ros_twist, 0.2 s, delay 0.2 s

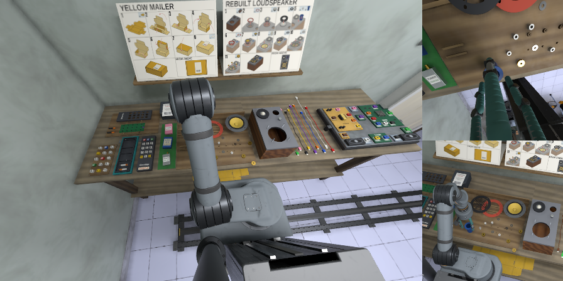R 377 195 901, -1 0 -100, 50 -87 0, 66. Base. Camera 8 162 1613, 52 -5 -85, -10 -100 0

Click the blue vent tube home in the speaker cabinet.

twist: {linear: {x: 0.000, y: 0.000, z: 0.000}, angular: {x: 0.00, y: 0.00, z: 0.00}}
gripper: {position: 0.044}
cmd_vel: {linear: {x: 0.000, y: 0.000}, angular: {z: 0.00}}
